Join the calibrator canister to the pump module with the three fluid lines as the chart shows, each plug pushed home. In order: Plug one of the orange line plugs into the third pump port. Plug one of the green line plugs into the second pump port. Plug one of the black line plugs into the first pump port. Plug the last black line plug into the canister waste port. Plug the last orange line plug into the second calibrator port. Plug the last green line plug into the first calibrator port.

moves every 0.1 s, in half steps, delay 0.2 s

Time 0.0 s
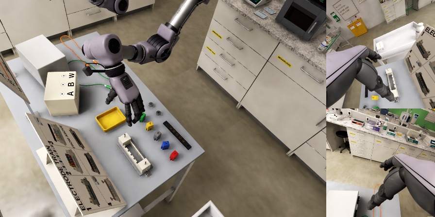C553 R384659518473595481455505589096t515488623i526605624m505606625r484606622l460602603e462668527 L483670368487599488423497563096t515512623i526395624m505394625r484394622l460398603e514663445

hold
Rm500498500
Rm500481499r501490501l500498501
Rm500456485r504458494l505476507
Rm500444462r505437467l511447495
Ri500499500m500457456r504448447l512439467
Rm500481468r501476456l507460453
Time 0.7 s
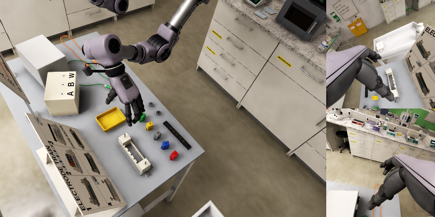C553 R384659518473595481455505589087t515488623i526605624m505574618r486579621l463588609e462668527 L483670368487599488423498563096t515512623i526395624m505394625r484394622l460398603e514663445

Rr500495478l502488465
Ri500501500m500499494r500499493l499501484
Rm500500495r500500495l500501494
Rl500500496 L508500506496500498500
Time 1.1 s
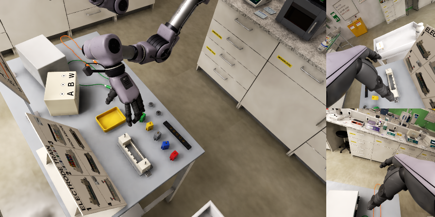C553 R384659518473595481455505589071t515488623i526604625m505544579r489540571l473537564e462668527 L483670368487599488423498563096t515512623i526395624m505394625r484394622l460398603e514663445

L519502516491500496500
L529504527486500493500
L537504534482500491500
L541502535483500489500
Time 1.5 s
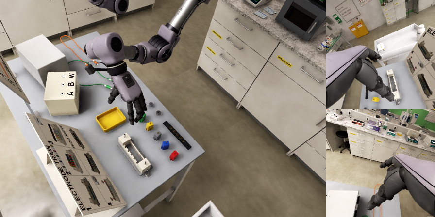C553 R384659518473595481455505589072t515488623i526605625m505544574r489540567l473537560e462668527 L485670369489598484423502563096t515512623i526395624m505394625r484394622l460398603e515665446

L541500534485498490500
L528498525489498495500
L511500510495500497500
L502500501
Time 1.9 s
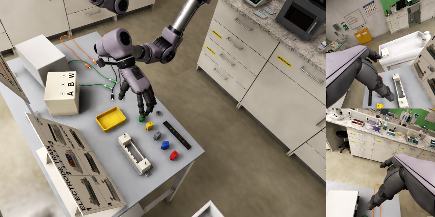C553 R384659518473595481455505589072t515488623i526605625m505544574r489540567l473537560e462668527 L494670376495596473423514562096t515512623i526395624m505394625r484394622l460398603e520673454

hold
hold
B499503503
B498512510
B496525520
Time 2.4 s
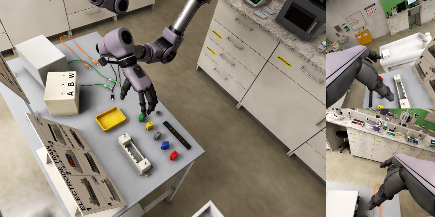C553 R384659518473595481455505589072t515488623i526605625m505544574r489540567l473537560e462668527 L494670377496596471423515562096t515512623i526395624m505394625r484394622l460398603e521674456

B494537530
B492548539
B490556547
B488562552
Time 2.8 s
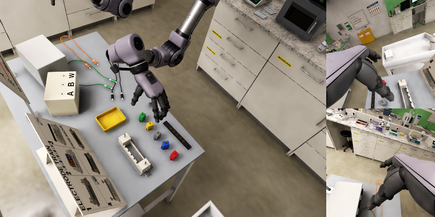C553 R392658505474595480451505587072t515488623i526605625m505544574r489540567l473537560e469668518 L509670369497596471420515558096t515512623i526395624m505394625r484394622l460398603e532674450

B486567556
B486568556
B487566554
B489561551
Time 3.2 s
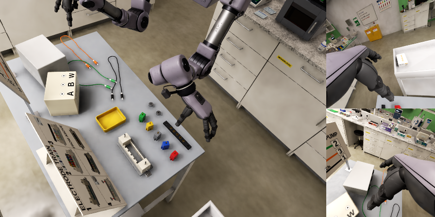C553 R417658470477595477439505579072t515488623i526605625m505544574r489540567l473537560e492668494 L553670352501596471412515546096t515512623i526395624m505394625r484394622l460398603e565674435

B490555546
B491547539
B493536530
B496524521
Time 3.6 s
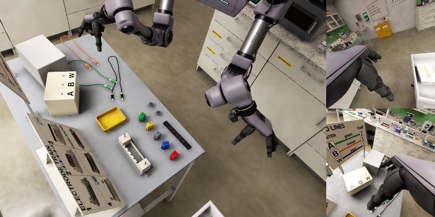C553 R450659437481595474428505569072t515488623i526605625m505544574r489540567l473537560e520668472 L602670341506596472407515532096t515512623i526395624m505394625r484394622l460398603e600674425

B498512511
hold
hold
hold
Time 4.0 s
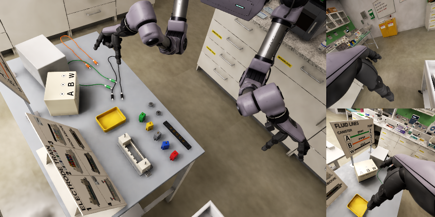C553 R466659425483595472424505564072t515488623i526605625m505544574r489540567l473537560e533668464 L624670339508596472405515526096t515512623i526395624m505394625r484394622l460398603e616674423

hold
hold
hold
R484530519498490504500t500502501i500498501
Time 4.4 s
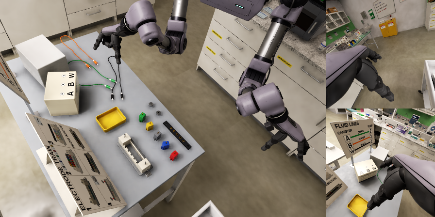C553 R465659425483595472424505564072t515488623i526605625m505544574r489540567l473537560e533668464 L623670339508596472405515526096t515512623i526395624m505394625r484394622l460398603e616674423

R469564541494480508500t500505501i499495501
R456594563494472513500
R451602572493466514500t500507501i500495500
R451606578495462515500i500495500
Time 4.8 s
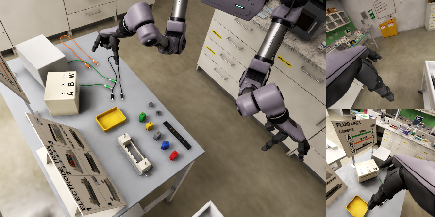C553 R462665429483594469419504559069t515489623i526603625m505544574r489540566l473537560e532674471 L623670339508596472405515526096t515512623i526395624m505394625r484394622l460398603e616674423

R452610584495458515500t500505500i499494500
R454608585497456514500t500507500i500495500
R455608587498454513500t500507499i500494500
R459598589501454507500t500506497i500492496
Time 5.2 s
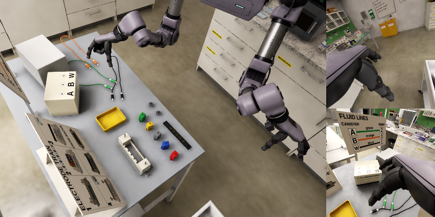C553 R452686443483590461407497536058t515496625i525596626m505544574r489540566l473537560e527687507 L623670339508596472405515526096t515512623i526395624m505394625r484394622l460398603e616674423

R460598592503450504500t500507492
R460592596504450497500t500509488i500495493
R462586597504450493500t500505492i500495492
R460574601503450488500t500504493i500493489
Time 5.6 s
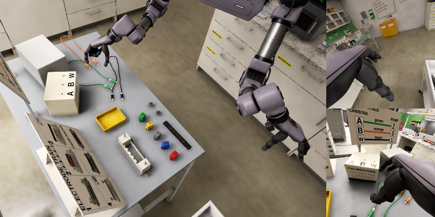C553 R444707461491590458400491503044t515506622i524586623m505544574r489540566l473537560e510677554 L623670339508596472405515526096t515512623i526395624m505394625r484394622l460398603e616674423

R460568610505450485500t500505494i499491491
R463552613504454482500t500508495i499490495
R468540611502460483500t500510497i500495499
R472526607499466484500t500510499i500495500
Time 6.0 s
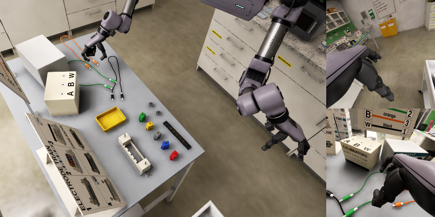C553 R437724482512591461405499468032t516514611i524578611m505544574r489540566l473537560e488647576 L623670339508596472405515526096t515512623i526395624m505394625r484394622l460398603e616674423

R480514591499474488500t500505500i500495500
R489504555t500502500
R497502521499494497500i500496500
Rt500501500
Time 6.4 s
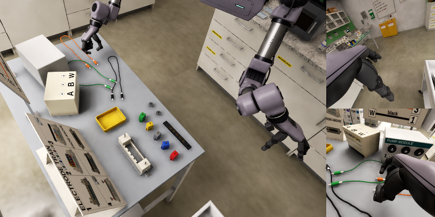C553 R432729503530589466416508446017t516524609i523570610m505544574r489540566l473537560e479631577 L623670339508596472405515526096t515512623i526395624m505394625r484394622l460398603e616674423

Rt500502500
Rt500500499i500498499r500500499
R497500501i500500499
R490508502499500502500t500500499i500499500
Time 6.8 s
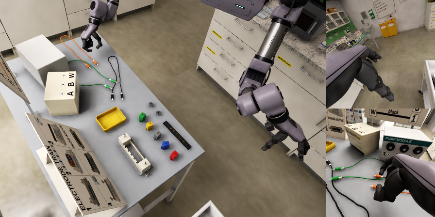C553 R432730506532589467418509444014t516525609i523566610m505544574r489540566l473537560e478630577 L623670339508596472405515526096t515512623i526395624m505394625r484394622l460398603e616674423

R485522508t500504499i500497499m500500499r500500499l500500499
R485532513499502502500t501506499i500494498m500500497r500500497l500500497
R485532513t500501501i500501501m500500501r500500501l500501500
R479536512498500504500m500500501l500500501
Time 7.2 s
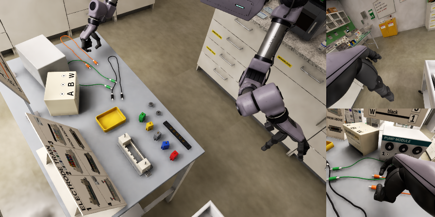C553 R430731507531589467418508444013t516526608i523565609m505544574r489540565l473537559e481636577 L623670339508596472405515526096t515512623i526395624m505394625r484394622l460398603e616674423

R471546515498500504500r500500502
R476542513i500502500
hold
R496504503
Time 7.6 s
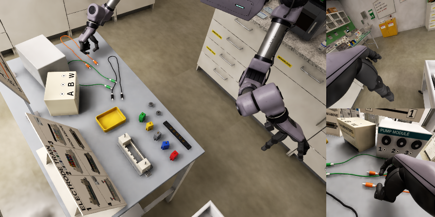C553 R426739510530589465417506444012t516527608i523565610m505544574r489540566l473537559e486648573 L623670339508596472405515526096t515512623i526395624m505394625r484394622l460398603e616674423

hold
hold
R509504491
R523512476
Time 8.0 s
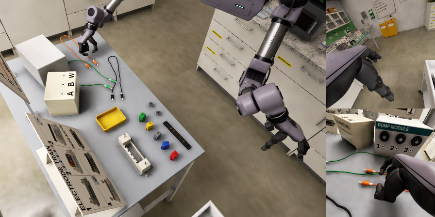C553 R424742510530589465417506444013t516527609i523566610m505544574r489540566l473537559e487652570 L623670339508596472405515526096t515512623i526395624m505394625r484394622l460398603e616674423

R531528468
R527540471
R516542481499500502500
R507536490
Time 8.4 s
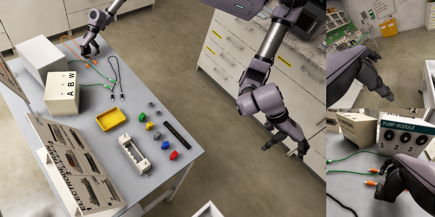C553 R428745507529589465417506444013t516527609i523566610m505544574r489540566l473537559e489655569 L623670339508596472405515526096t515512623i526395624m505394625r484394622l460398603e616674423

R501522498
hold
hold
hold
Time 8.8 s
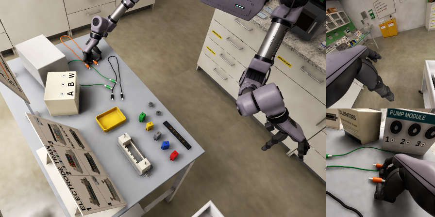C553 R430752504529589465417505444013t516527608i523566609m505544574r489540566l473537559e492661564 L623670339508596472405515526096t515512623i526395624m505394625r484394622l460398603e616674423

Rt499502500i500499500
Rt499505500i500495500
hold
Ri500495500
Ri500495500
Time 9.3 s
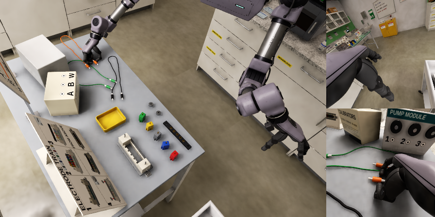C553 R430752504529589465417505444011t517529608i523565609m505544574r489540566l473537559e492662564 L623670339508596472405515526096t515512623i526395624m505394625r484394622l460398603e616674423

Rt499501501i500495500
Rt499502501i500495500
Rt499503501i500499500
Rt499502499i500497498
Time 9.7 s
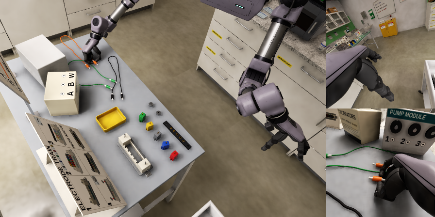C553 R430752504529589465417505444004t517532608i522559610m505544574r489540566l473537559e492661564 L623670339508596472405515526096t515512623i526395624m505394625r484394622l460398603e616674423

Rt500506498i500493496m500500497r500500497l500500498
R500500500t500509497i499490495
R500496500m500500497r500500497l500500497
R502484501m500500497r500500497
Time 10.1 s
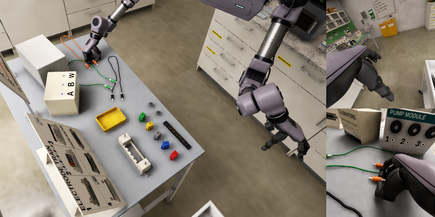C553 R430752504529589465417505444003t516532607i522557609m505544574r489540565l473537559e492661564 L623670339508596472405515526096t515512623i526395624m505394625r484394622l460398603e616674423

R500472500t501506498i499494497m500500497r500500497l500500498
R499460502t501504499i499496498m500500497r500500497l500500498
R500454500m500500497r500500497l500500498
R500460500m500500497l500500498
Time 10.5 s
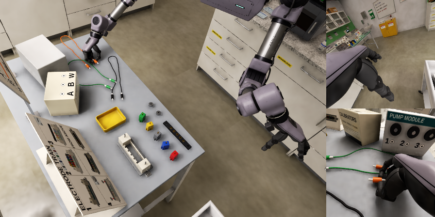C553 R430749504529589465417505444001t515533608i522556609m505544569r489540561l473537556e491659567 L623670339508596472405515526096t515512623i526395624m505394625r484394622l460398603e616674423

Rt502505498i500494497m500500497r500501498l500501498
Rt502504498i500495498
Rt501504498m500501498r500502499
R502500501m500501499l500501499
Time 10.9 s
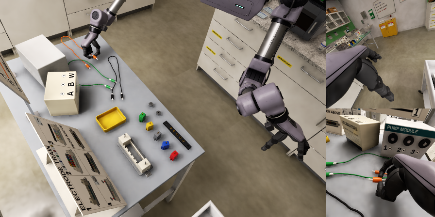C553 R430742504529589465417505444002t515533608i522556610m505544566r489540558l473538554e488651572 L623670339508596472405515526096t515512623i526395624m505394625r484394622l460398603e616674423

hold
hold
R481500506498520499500
R463500513497540501500
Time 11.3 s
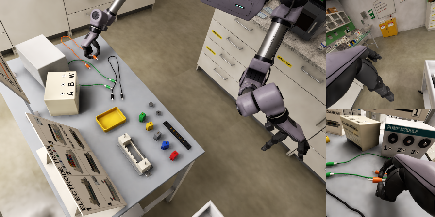C553 R430742504529589465417505444003t515533608i522556610m505545564r488542557l473539552e488651572 L623670339508596472405515526096t515512623i526395624m505394625r484394622l460398603e616674423

R448500519496554503500
R442500523495562502500t502506498i500495497l500501500
R437498525495570502500i500494496m500500499r500501499l500501499
R435498524497574501500t502508497i500493496
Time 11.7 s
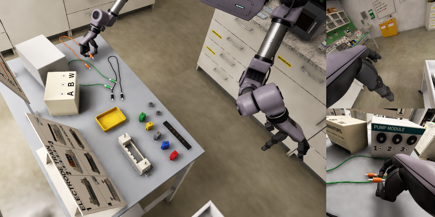C553 R423742506519589458407504464003t515532608i522556610m505545564r488542557l473539552e489652573 L623670339508596472405515526096t515512623i526395624m505394625r484394622l460398603e616674423

R436498522498574499500i499492496
R439500524497574496500t502509496
R439500524498576495500t502510496i499491495
R439500524499576493500
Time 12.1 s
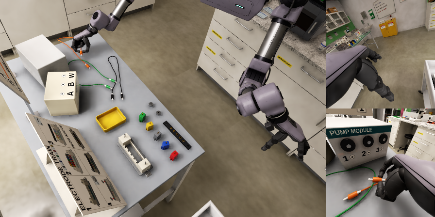C553 R410741511497587451401504513002t515533608i522555609m505545563r488543556l472540551e491655571 L623670339508596472405515526096t515512623i526395624m505394625r484394622l460398603e616674423

R445498522500574491500
R450496520501570489500
R457494519499564488500
R466492515499552488500
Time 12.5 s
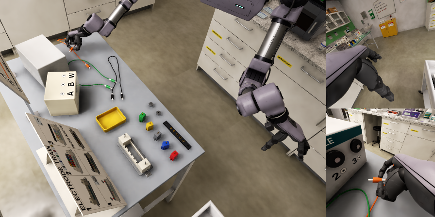C553 R397741516477587457421509561002t514533608i522555610m505545563r488543556l472540551e489661562 L623670339508596472405515526096t515512623i526395624m505394625r484394622l460398603e616674423

R480494510501532494500
hold
Rt502508497i499493496r500500499
Rt502505498i500495497
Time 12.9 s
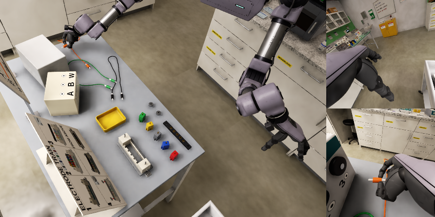C553 R389740520469589466448515584002t514533608i522555610m505545563r488543556l472540551e485664552 L623670339508596472405515526096t515512623i526395624m505394625r484394622l460398603e616674423

Rt502504499i500496498
Rr500500501
Rm500500501r500499501
Rl500500501
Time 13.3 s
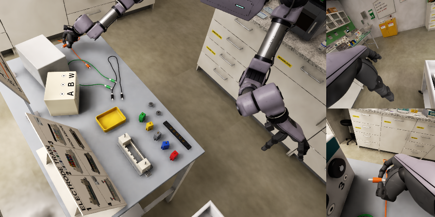C553 R389740520469589467450514585002t514533608i522555610m505545563r488543555l472540551e485664551 L623670339508596472405515526096t515512623i526395624m505394625r484394622l460398603e616674423

R493500492
R478500476503502499500
R467498464503504499500
R464498460t501505497r500500501
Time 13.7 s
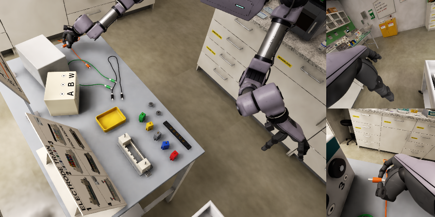C553 R389740520469589467450514585003t515532609i522556610m505545564r488542556l472540552e484664550 L623670339508596472405515526096t515512623i526395624m505394625r484394622l460398603e616674423

R473498473t501505498
R486500487500502500500
hold
hold
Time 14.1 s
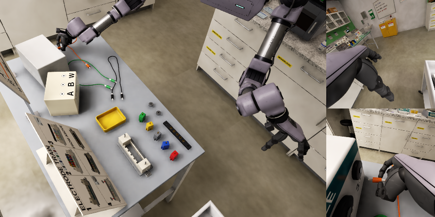C553 R382740513469589468451514586002t515533608i522556610m505545564r488542557l472540552e481667537 L623670339508596472405515526096t515512623i526395624m505394625r484394622l460398603e616674423

hold
hold
R494500495499496502500
R487500489498494504500
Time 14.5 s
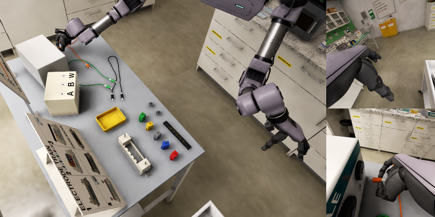C553 R382740513468589468452514587002t514533609i522556610m505545564r488542557l472540552e481667536 L623670339508596472405515526096t515512623i526395624m505394625r484394622l460398603e616674423

R485500486
R486500487
R488500488
R492500489
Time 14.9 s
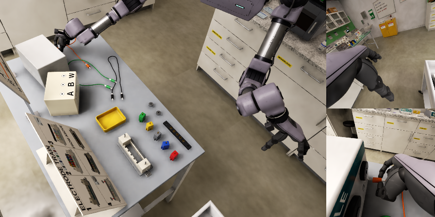C553 R380740511468589467449514585002t514533609i522556610m505545564r488542557l472540552e481667534 L623670339508596472405515526096t515512623i526395624m505394625r484394622l460398603e616674423

R495500493
hold
Rt502505498i500495497
Rt502506497i499494496m500500499r500500499l500500499
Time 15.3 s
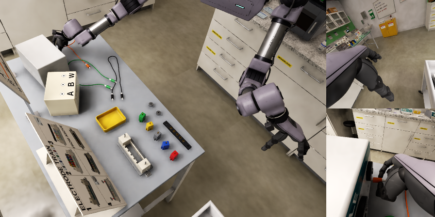C553 R378740509468589467449513585002t514533608i522556610m505545564r488542557l472540552e479667530 L623670339508596472405515526096t515512623i526395624m505394625r484394622l460398603e616674423

Rt503509496i500492495
R498498495500504500500t503514494i499487492m500501500
R495498491500510500500t504518491i499484489
R492498485500512500500r500501500
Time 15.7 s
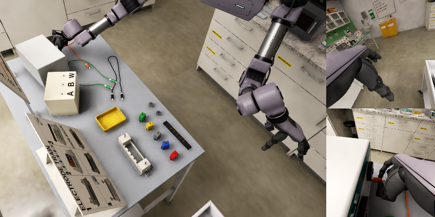C553 R378740509468589467449513585002t514533608i522555609m505545563r488542557l472540551e479667529 L623670339508596472405515526096t515512623i526395624m505394625r484394622l460398603e616674423

R489496481499512502500t505518491i499483489m500500499
R488494479499512502500r500501499
R485494475499512502500
R485492472498508499500
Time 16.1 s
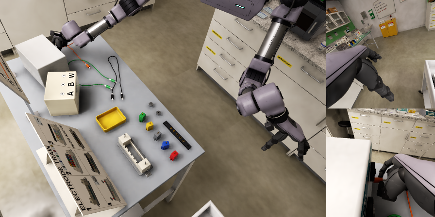C553 R377740508466589470456513589001t512535607i522555609m505546564r488543556l472540551e478666524 L623671339508596472405515526096t515512623i526395624m505394625r484394622l460398603e616674423

R487494476500506500500
R488494479499502502500
hold
hold
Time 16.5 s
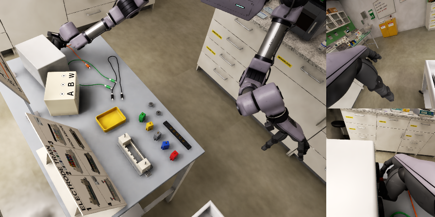C553 R376740507464589473462513592000t511536607i522555609m505545563r488543556l472540551e477665517 L623671340508596472405516526096t515512623i526395624m505394625r484394622l460398603e616674423

R494496490497492501500t507516492
R498498499497486501500t507512495i499487493m500499502r500499502l500499501
R501500503497484501500t505502499i500498498m500498507r500499505l501498505
R502500505500486500500t504499501i500502500m500500508r500497508
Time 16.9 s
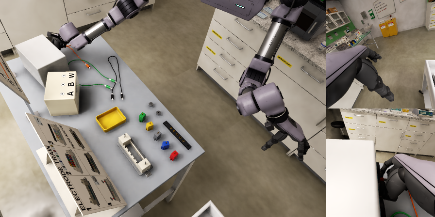C553 R376740506464589472461513591000t511536607i522555609m505545563r488543556l472540551e477665518 L623671339508596472405515526096t515512623i526395624m505394625r484394622l460398603e616674423

R509496513500486500500t504496501i501507500m500499509r500499506l500499505
R518492522500488500500t504492501i501511501m500500506r500499505l500500504
R523486531500492500500t503491501i501511500r500499503
R523480527t501494500i501505500l500500502
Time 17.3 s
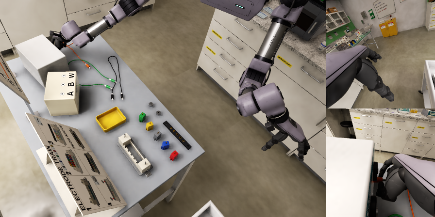C553 R377739507467588468452514587003t514533608i522558609m505544571r489541563l473538556e479667526 L623670339508596472405515526096t515512623i526395624m505394625r484394622l460398603e616674423

R514484513t499499500
Ri500498500
hold
hold
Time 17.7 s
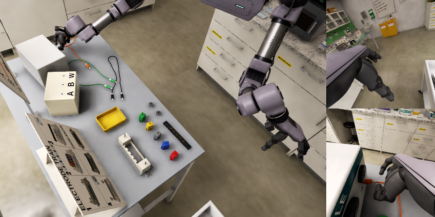C553 R381736512467588467449513585015t517525609i523567609m505544574r489540566l473538559e481666540 L623670339508596472405515526096t515512623i526395624m505394625r484394622l460398603e616674423

hold
hold
R505480504
R506456510
R510434516
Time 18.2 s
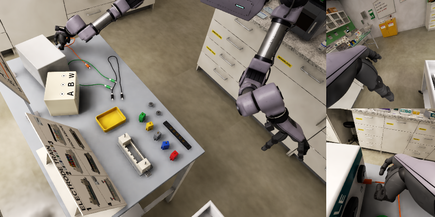C553 R381736512468588466449514585013t516526609i523566609m505544574r489540566l473538559e481665540 L623670339508596472405515526096t515512623i526395624m505394625r484394622l460398603e616674423

R513424515
R514432513
R511450510
R507472504
